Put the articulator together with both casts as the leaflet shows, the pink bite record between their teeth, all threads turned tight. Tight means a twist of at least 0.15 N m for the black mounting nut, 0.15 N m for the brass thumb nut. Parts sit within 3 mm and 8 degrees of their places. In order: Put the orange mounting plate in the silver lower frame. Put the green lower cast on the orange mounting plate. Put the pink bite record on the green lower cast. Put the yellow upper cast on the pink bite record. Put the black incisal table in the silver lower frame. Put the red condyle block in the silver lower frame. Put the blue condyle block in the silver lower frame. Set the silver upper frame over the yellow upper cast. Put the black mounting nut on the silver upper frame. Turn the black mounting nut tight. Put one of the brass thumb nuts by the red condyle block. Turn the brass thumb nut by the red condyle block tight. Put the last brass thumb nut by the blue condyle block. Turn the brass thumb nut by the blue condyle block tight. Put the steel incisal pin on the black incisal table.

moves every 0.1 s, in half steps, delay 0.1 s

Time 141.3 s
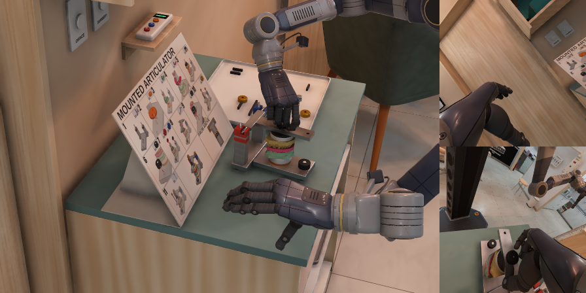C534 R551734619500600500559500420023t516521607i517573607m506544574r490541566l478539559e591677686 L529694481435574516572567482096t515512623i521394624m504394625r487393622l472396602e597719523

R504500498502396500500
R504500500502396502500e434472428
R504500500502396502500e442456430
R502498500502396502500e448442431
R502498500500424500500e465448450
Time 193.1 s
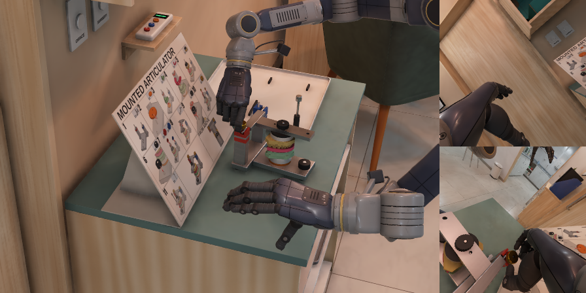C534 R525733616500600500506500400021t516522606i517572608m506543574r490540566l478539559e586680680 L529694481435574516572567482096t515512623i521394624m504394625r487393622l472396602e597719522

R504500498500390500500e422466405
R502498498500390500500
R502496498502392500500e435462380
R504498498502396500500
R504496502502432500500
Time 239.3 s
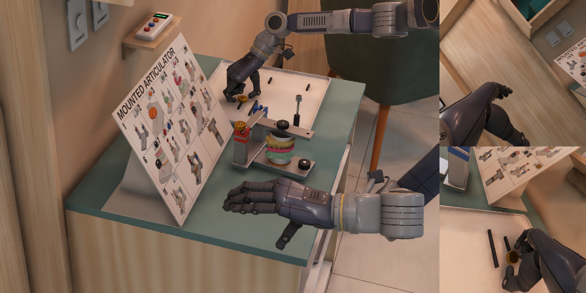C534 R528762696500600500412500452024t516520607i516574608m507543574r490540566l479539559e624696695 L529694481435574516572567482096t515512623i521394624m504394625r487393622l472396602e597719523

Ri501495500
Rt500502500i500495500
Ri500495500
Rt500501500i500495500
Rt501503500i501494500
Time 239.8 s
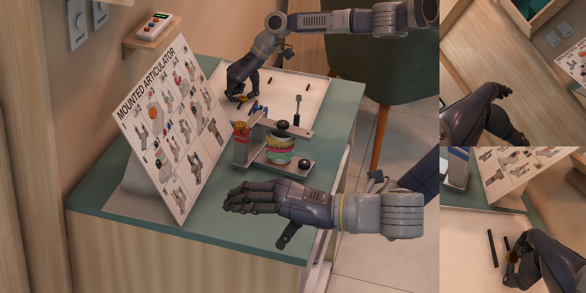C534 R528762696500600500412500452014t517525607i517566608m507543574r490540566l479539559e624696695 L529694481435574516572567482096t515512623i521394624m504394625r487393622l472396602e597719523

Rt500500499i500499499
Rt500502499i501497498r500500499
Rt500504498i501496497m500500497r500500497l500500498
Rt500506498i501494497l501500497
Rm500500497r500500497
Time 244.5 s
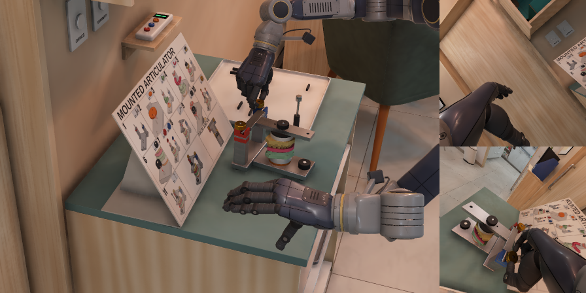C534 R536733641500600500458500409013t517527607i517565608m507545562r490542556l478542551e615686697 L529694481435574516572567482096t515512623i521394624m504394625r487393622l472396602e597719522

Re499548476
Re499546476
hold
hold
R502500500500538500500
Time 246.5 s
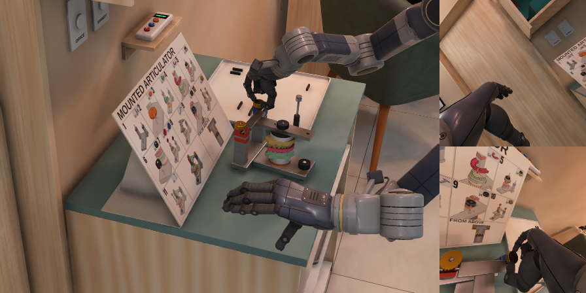C534 R537733642499600499443500582013t516528607i518565609m507545562r490543556l478542551e604711672 L529694481435574516572567482096t515512623i521394624m504394625r487393622l472396602e597719523

Rt501505498i501493497
R502500498500496500500t500502499i500497499
R502498498500490500500t500499500i500501500e501494510
R502498500500482500500t500497500i500502500
R500498502500450500500t499496500i500503500
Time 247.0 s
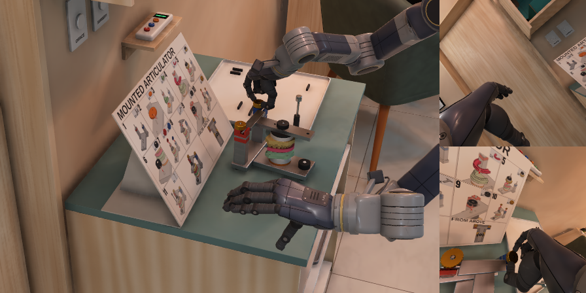C534 R537733641500600500438500579014t517527607i518566609m507545562r490543556l478542551e605710674 L529694481435574517572567482096t515512623i521394624m504394625r487393622l472396602e597719522

R500498502500418500500t499495500i500504500e561490552
R502498502500404500500t500497500i499505499m500499505r500498504l500498504
R502498502500400500500i499503499m500498507r500499504l500499503e569478556
R500498500498398502500m500499508r500498507l501498506
R500498500498400502500m500500506l501499502
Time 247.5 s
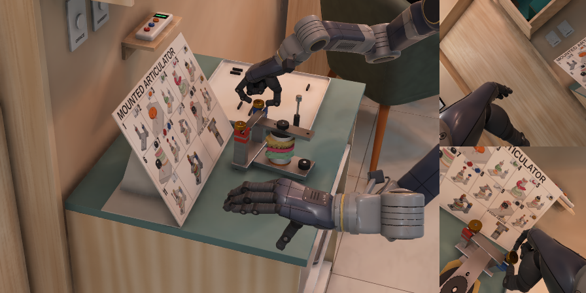C534 R537733642501600501401501511021t516522607i517572608m507543568r490541559l478541554e622705688 L530694481435574516572567482096t515512623i521394624m504394625r487393622l472396602e597719522

R500498500498402502500m500500505r500500504l501498503
R500496500498404502500r500500502l501499503
R500496502498404502500r500500502
R500498500498404502500
R500498500498404500500r500500501l500500501
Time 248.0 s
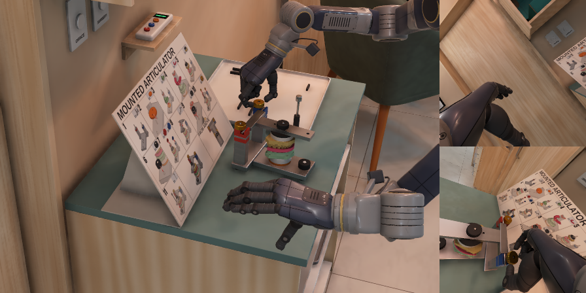C534 R537733642500600500430500428021t516522607i517572608m507543574r490541565l479539559e620696694 L529694481435574516572567482096t515512623i521394624m504394625r487393622l472396602e597719522

R500496498500402500500e427466489
R500496498500400502500
R502498498500400500500
R502498498500400500500e410458460
R502498498500400500500
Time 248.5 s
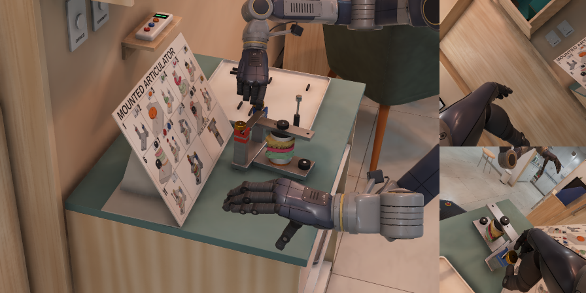C534 R537733641500600500516500401021t516522607i517572608m507543574r490541566l479539559e599687688 L529694481435574516572567482096t515512623i521394624m504394625r487393622l472396602e597719523

R504500498500400500500
R504500498500402500500e427462443
R502498498500434500500
R502498500500474500500
hold
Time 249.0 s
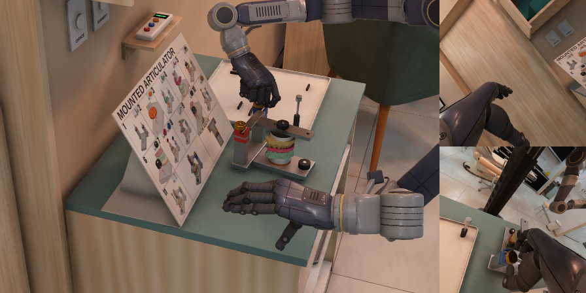C534 R537733641500600499580499440021t516522607i517572608m507543574r490541566l479539559e584679677 L529694481435574517572567482096t515512623i521394624m504394625r487393622l472396602e597719523

hold
hold
hold
hold
hold
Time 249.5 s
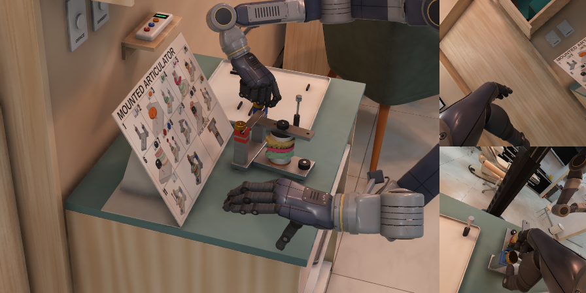C534 R537733641500600499580499440021t516522607i517572608m507543574r490541566l479539559e584679677 L529694481435574516572567482096t515512623i521394624m504394625r487393622l472396602e597719523

hold
R504500500t501505500i501495500
R504500500502502502500
Ri501495500
R502498498500502500500i500495500
Rt500499500i500499500
R502500500500502500500t499500499i500498499
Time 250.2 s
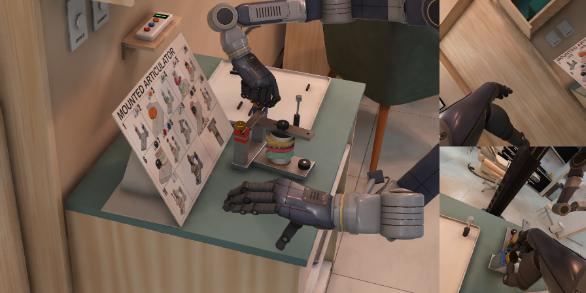C534 R537733641500600500579500439013t517526607i517566608m507543574r490541566l479539559e585680678 L529694481435574516572567482096t515512623i521394624m504394625r487393622l472396602e597719523

Rt500503498i501496498m500500497r500500497l500501498
R502500500500502500500t500505498i501494497l501500497
R502498500m500500497r500500497l501501497
R502498500500508500500t500506498i501492497m500500497r500500497l501501497
R502498500500544500500m500500497
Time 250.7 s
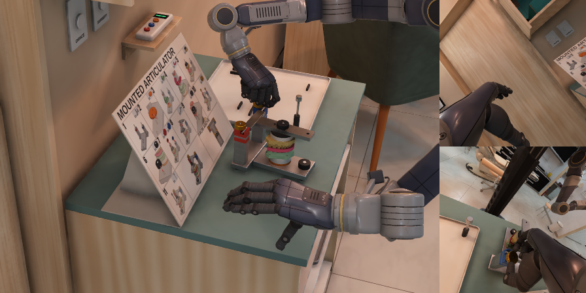C534 R537733641500600500578500437012t517527606i518565607m507543571r490541562l479539556e585680678 L529694481435574516572567482096t515512623i521394624m504394625r487393622l472396602e597719523

R502500500500580500500t501506498m500500497r500500497l500500498e553528543
R502500502500598500500i501493498m500500497r500501497l500500498
R502500502500600500500i501492497m500500497l500500498e579538547
R502500502498602500500t501507497m500500497r500501497l500501498
R502500502500602502500m500500497e588534535
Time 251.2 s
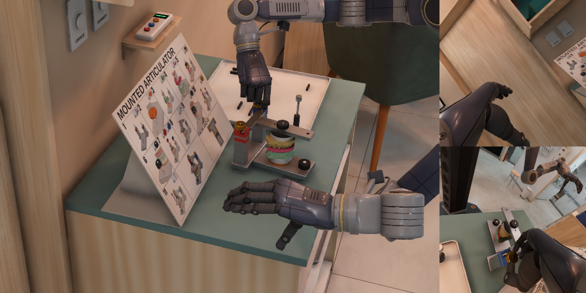C534 R537733641500600501511501401012t517527607i517565608m507543566r490541558l479540553e605689690 L529694481435574517572567482096t515512623i521394624m504394625r487393622l472396602e597719522

R502500502500600502500m500501498r500501498l500501499
R502500502500600500500l500501499
R504500502500600500500
R504500502500598502500e548518505
R504500500500594500500
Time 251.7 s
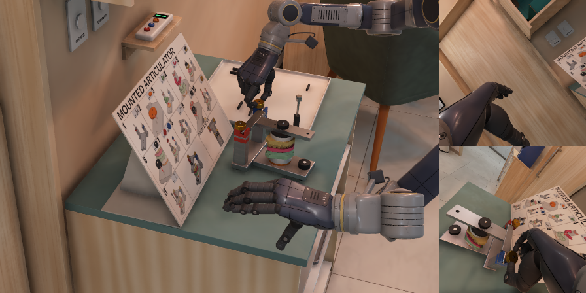C534 R537733641500600500426500433012t517528607i517565608m507544563r490542556l478542551e623696695 L529694481435574517572567482096t515512623i521394624m504394625r487393622l472396602e597719522

R504500500500592500500
R504500500500594500500
R504500500500598500500
R504500500502602500500
R504500500502602500500e427526445
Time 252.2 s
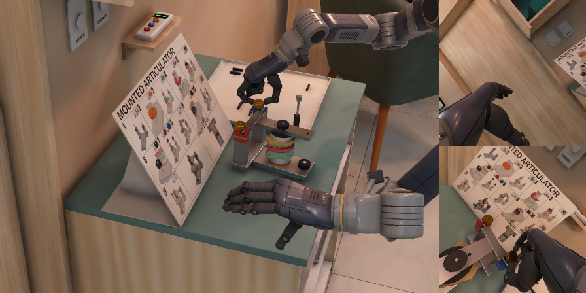C534 R537733642500600499401500516012t517528607i517565608m507544563r490542556l478542551e619706686 L529694481435574516572567482096t515512623i521394624m504394625r487393622l472396602e597719522

R504500500502602500500
R504500500500600498500
R504500500500572498500e441504450
R504500498502532498500
Rm500501499r499501499
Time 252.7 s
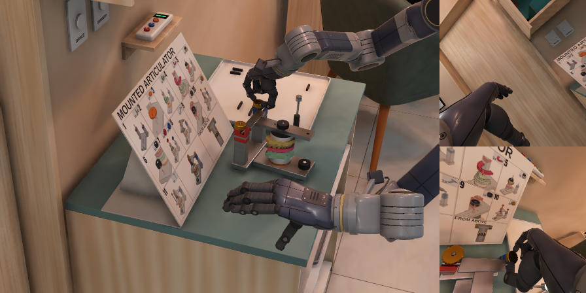C534 R537733642499600499442500581012t517527607i517565608m507544563r490542556l478542551e603709674 L529694481435574516572567482096t515512623i521394624m504394625r487393622l472396602e597719523

R502500500t501504498i501494498
hold
R502500500500498500500t500502499i500497499
R502500500500496500500t500499500i500501500m500499501r501499500
R502500500500492500500t500498500i500502500
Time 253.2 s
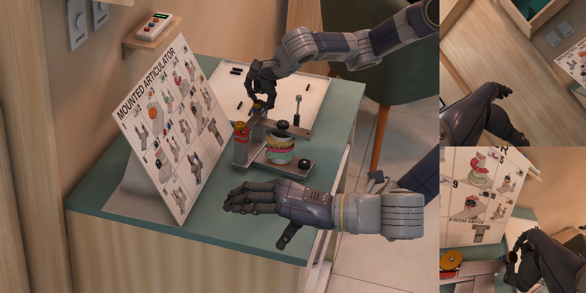C534 R537733642500600500442500581013t517527607i517565608m507545562r489543556l478542551e603709674 L529694481435574516572567482096t515512623i521394624m504394625r487393622l472396602e597719523

R502500500500488500500t500496500i500503500
R502500500500460500500t499495501i499504500
R500500500500424500500t499496500i499505500m500499504r500500503l500499501e557490552
R502498502500402500500i500503500m500500506r500499504l501498505
R502498502500396500500t500500499i500501500m500499507r500498508l500499504e574474561
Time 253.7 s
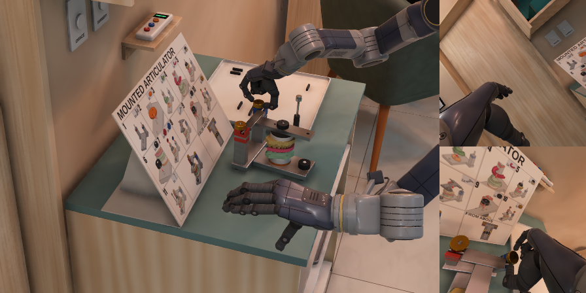C534 R537733641501600500414500551021t516522607i517571608m507544565r491542557l478541552e614707683 L529694481435574517572567482096t515512623i521394624m504394625r487393622l472396602e597719522

R500498500498396502500m500500506l500499503
R500498500498398502500m500500505l500500502
R500498500498400502500r499500502
R500498500498404500500r499500502l500500502
R500496500498406500500
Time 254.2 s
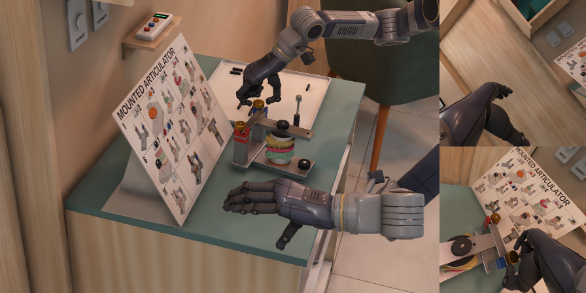C534 R537734642501600501409501460020t516522606i517571608m507544574r490540565l478540556e624697695 L529694481435574517572567482096t515512623i521394624m504394625r487393622l472396602e597719523

R500496498498406502500r500500501l500500502
R500498500498404502500
R500498498498400500500
R500498496500398500500l501500501e415466479
R500498496500396502500
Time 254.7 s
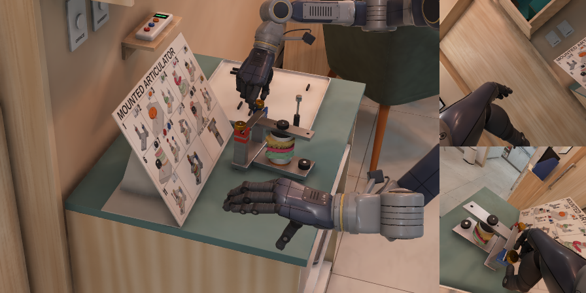C534 R537733641500600500476500403020t516522606i517571608m507544574r490540566l478540559e609689693 L529694481435574516572567482096t515512623i521394624m504394625r487393622l472396602e597719523

R502498498500396500500
R502498498500398500500l500499501e409460450
R502498498500398500500
R504498498500396500500
R504498498502412500500e441460448
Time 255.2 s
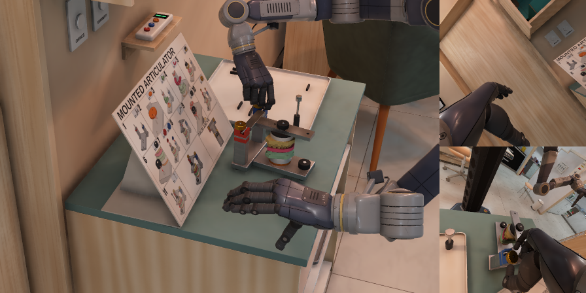C534 R537733641500600499566500425020t516522606i517571608m507544574r490540566l478539560e586680679 L529694481435574516572567482096t515512623i521394624m504394625r487393622l472396602e597719523

R502498500502454500500
R502498502
R504500502500498500500
hold
hold
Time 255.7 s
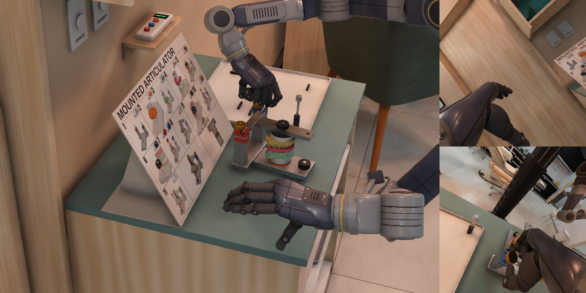C534 R537733641500600500586500449020t516522606i517571608m507544574r490540566l478539560e582676676 L529694481435574516572567482096t515512623i521394624m504394625r487393622l472396602e597719523

Rt501505500i501495500
R502500500502502500500
Ri501495500
R504500500500502502500t500502500i500495500
Ri500499500
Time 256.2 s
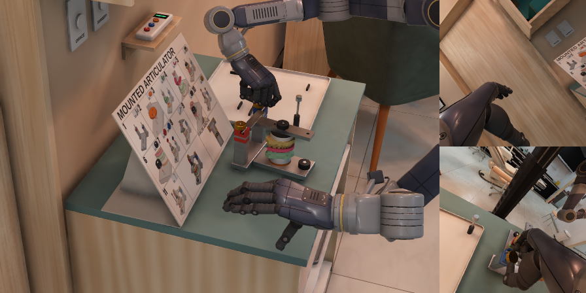C534 R537733641500600500586500448014t517526607i518567608m507544574r490540566l478539560e583677677 L529694481435574516572567482096t515512623i521394624m504394625r487393622l472396602e597719522

R502498500500502500500t500499499i500498499l501500499
R500498500500504500500t500502498i500496497m500500498r500501498l501501498
Rt500506497i501493496m500500497r500500497l501500497
R502500500i501493497m500500497r500500497l501500497
R502500500500508500500t501506499i502491497m500500497r500500497l501500497
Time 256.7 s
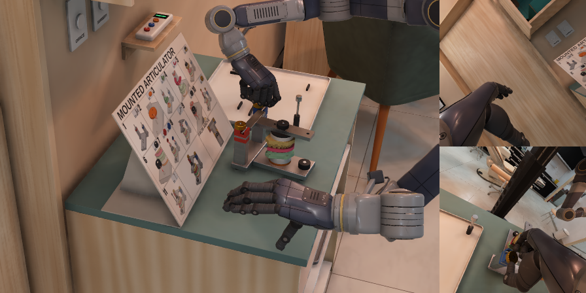C534 R537733641500600500584500446012t517527606i517565607m507544571r490540564l479539558e583677677 L529694481435574516572567482096t515512623i521394624m504394625r487393622l472396602e597719523

R502500500500546500500t501506498m500500497r500500497e524508526
R502500502500584500500m500500497r500500497l500500498
R502500502500600500500m500500497r500500497l500500498
R502502502498604500500e583538555
R502502502498606500500m500500497r500501497l500501498
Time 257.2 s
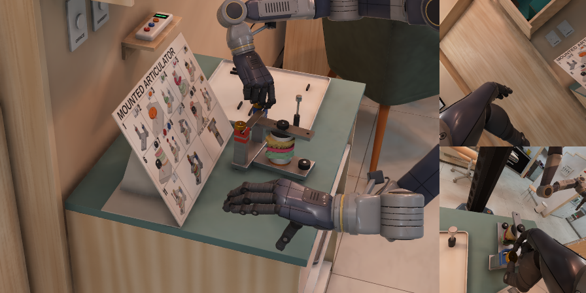C534 R537733641500600501538501408012t517528606i518565608m507544567r490540560l479539554e597683689 L529694481435574517572567482096t515512623i521394624m504394625r487393622l472396602e597719523

R504502502500606500500e592532544
R504502502500606500500
R504502502498604500500m500501498r500501499l500501499e582518529
R504502502498598502500
R504502502500594502500e552520507
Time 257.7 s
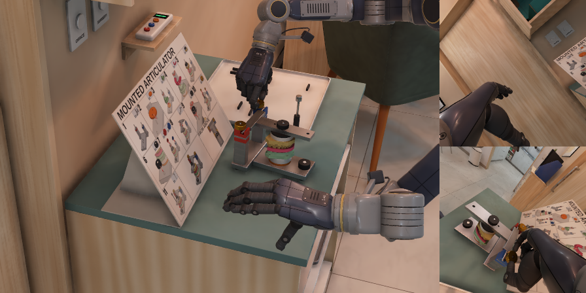C534 R537733642500600500445500416012t517528606i518565608m507544564r490541557l478541552e620689698 L529694481435574517572567482096t515512623i521394624m504394625r487393622l472396602e597719522

R504502500500592500500r499501499l500501499
R504502500500588500500
R504502500500588500500
R504502500500594500500
R504502500500600500500
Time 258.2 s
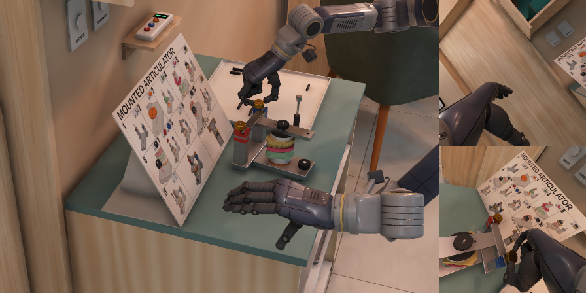C534 R537733642500600500401500485012t518528606i518565608m507545563r490542556l478542551e622697694 L529694481435574516572567482096t515512623i521394624m504394625r487393622l472396602e597719522

R504500500500604500500
R502500500502604500500e422532439
R502500500502606500500
R502500500502594500500e426514435
R502500500502554500500
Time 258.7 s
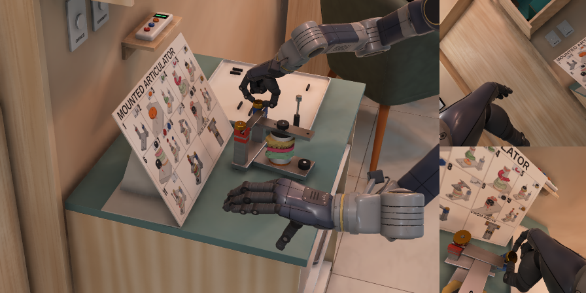C534 R537733642500600499431500572012t518528606i518565608m507545563r490542556l478542551e604705678 L529694481435574516572567482096t515512623i521394624m504394625r487393622l472396602e597719523

R502500500
hold
hold
R502500500500498500500t500504498i500494497r500501500
R502500500500496500500t500501500i500498500r500501500
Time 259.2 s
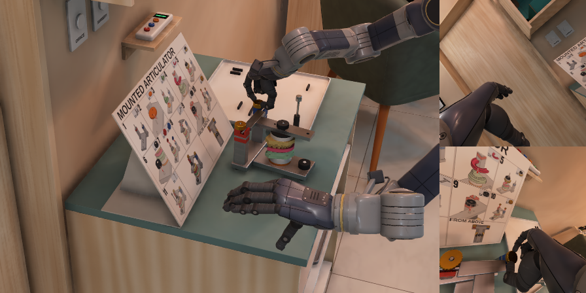C534 R537733642500600500442500582012t517528606i518565608m507545563r490542556l478542551e602705677 L529694481435574516572567482096t515512623i521394624m504394625r487393622l472396602e597719523

R502502500500492500500t500499500i500501500r500499500
R502502500500482500500t500497500i501503500r500499500
R500502502500450500500t499495501i500504500
R500500500500416500500t499494502i499506500m500500501r500500501l500500501e562482560
R502498500500400500500t500497500i499504499m500499505r500500503l500498504
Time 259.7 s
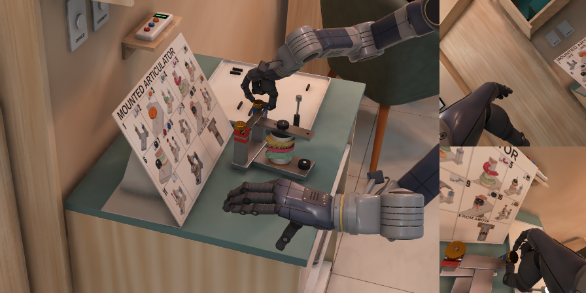C534 R537734642500600500422500562018t517524607i518569609m507545563r490542556l478542551e610703684 L529694481435574517572567482096t515512623i521394624m504394625r487393622l472396602e597719523

R502498500500396500500t500499499i499502499m500498507r500499504l500499503
R502498500498398500500m500499507r500499507l501498505e563460552
R500498500498400502500m500500506l500500503
R500498500498404502500r500500504l500500503
R500496502498408502500r500500502l500500502
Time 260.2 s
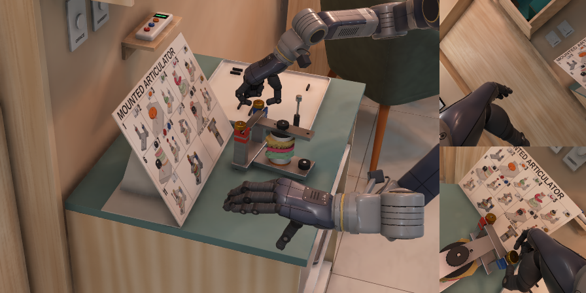C534 R537734641501600501404501473021t517522606i517572608m507543572r490540564l478540557e624693697 L529694481435574516572567482096t515512623i521394624m504394625r487393622l472396602e597719523

R500496502498410502500m500500501r500500502
R498496500498410500500
R500496498498408500500l501500501
R500496496500402500500
R502498496500398500500e418478473
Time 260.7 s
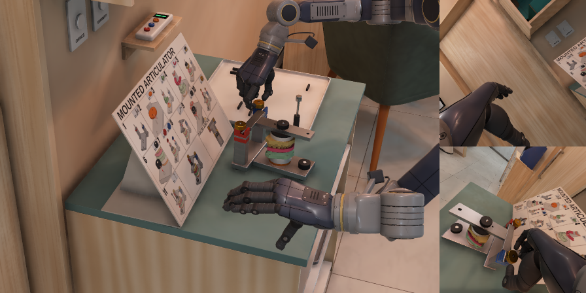C534 R537733642500600500458500409021t517522606i517572608m507543574r490541566l478540559e613688695 L529694481435574516572567482096t515512623i521394624m504394625r487393622l472396602e597719523

R502498496500398500500l500499501
R502498498500398502500
R502500498500396500500e409464446
R502498498500396500500
R502498498500398500500
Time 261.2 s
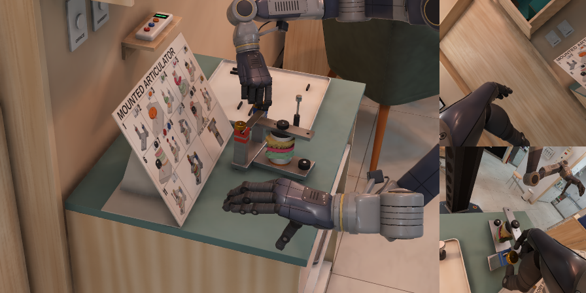C534 R537733641500600500551500414021t517522606i517572608m507543574r490540566l478539560e590680683 L529694481435574516572567482096t515512623i521394624m504394625r487393622l472396602e597719523

R504500500502414500500e439472444
R502498500502452500500
hold
hold
hold
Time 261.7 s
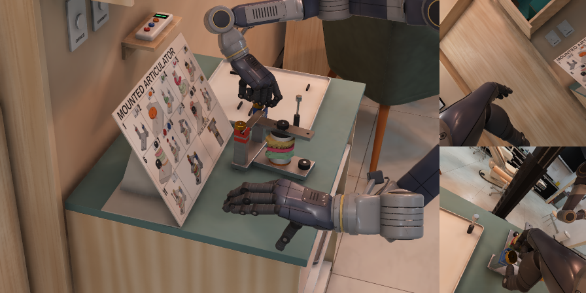C534 R537733641500600500586500449021t517522606i517572608m507543574r490540566l478539560e582676677 L529694481435574516572567482096t515512623i521394624m504394625r487393622l472396602e597719522

hold
Rt500503500i500497500
R504500500t500505500i500495500
R504500500500502500500i500495500
Ri501495500
R502498500500502500500i501495500
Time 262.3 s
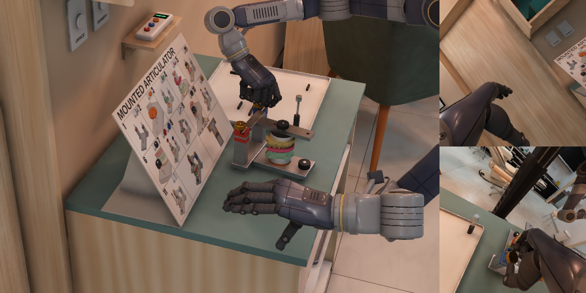C534 R537733641500600500585500448014t517526606i517567608m507543574r490540566l478539560e583676677 L529694481435574516572567482096t515512623i521394624m504394625r487393622l472396602e597719522

R502500500500502500500t500497500i500499500
R502500500500502500500t500500499i500497498r500500499l501500499
Rt501504498i501495497m500500497r500500497l501500497
R502498500500502502500i501494497
R502498500500510502500i501495498m500500497r500500497l501500497
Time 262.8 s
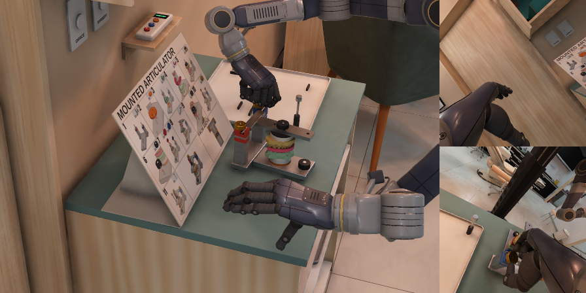C534 R537734641500600500585500447013t517527606i518565607m507543572r490540564l479539558e583676677 L529694481435574516572567482096t515512623i521394624m504394625r487393622l472396602e597719522

R502498500500546500500m500500497r500500497l501501497
R502498502500582500500t500505499i501493498m500500497e547524545
R502500502500600500500m500500497r500500497l500500498
R502500502500604500500i501492497m500500497r500500497l500500498e581534555
R502500502498604500500t500506497i501491496m500500497l500500498e587530551
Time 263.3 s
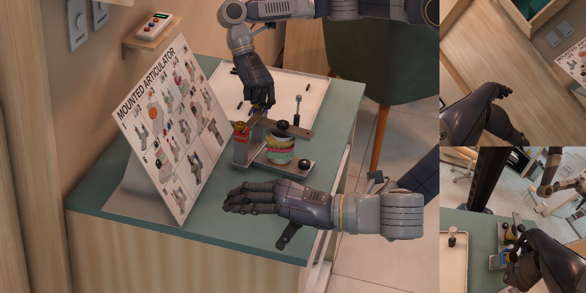C534 R537733641500600501538501407012t517527606i517565608m507543568r490540560l479540554e598683689 L529694481435574517572567482096t515512623i521394624m504394625r487393622l472396602e597719523

R502500502498604502500i502491496m500500497r500501497l500501498
R502500502500604502500m500500497e588524535
R502500502500604500500m500501498l500501499
R502500502500598500500
R504500500500590502500m500501499r500501499l500501499
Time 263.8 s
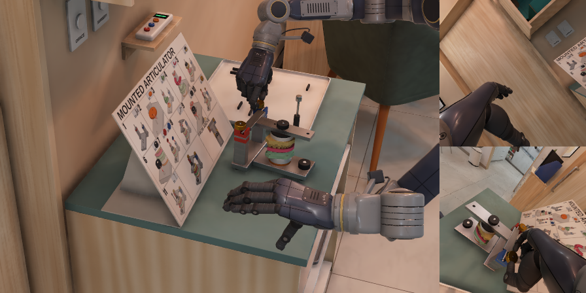C534 R537733641501600500445501417012t517528606i518566608m507544563r490541557l478541552e619688698 L529694481435574517572567482096t515512623i521394624m504394625r487393622l472396602e597719523

R504500500500586502500e532518502
R504500500500586500500
R504500500500588500500r499501499
R504500500502592500500
R504500500502598500500
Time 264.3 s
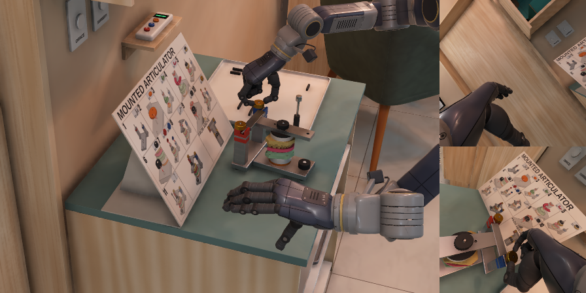C534 R537733642500600499401500484012t517528606i518566608m507545563r490542556l478542551e622696695 L529694481435574516572567482096t515512623i521394624m504394625r487393622l472396602e597719522

R502500500500602500500
R502500500500604500500e420532439
R502500500502606498500
R502500498502596498500
R504500498502558498500
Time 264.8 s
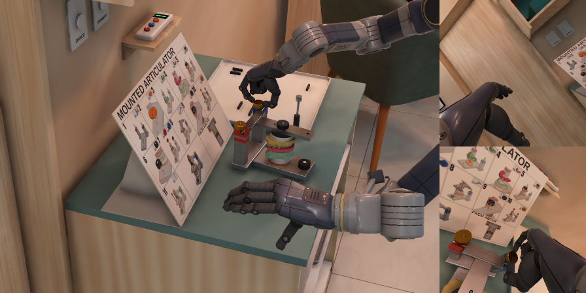C534 R537733642500600499430500571013t517528606i518565608m507545563r490542556l478542551e604705679 L529694481435574516572567482096t515512623i521394624m504394625r487393622l472396602e597719523

hold
R504500500502502498500
hold
hold
Rt500505498r500501500
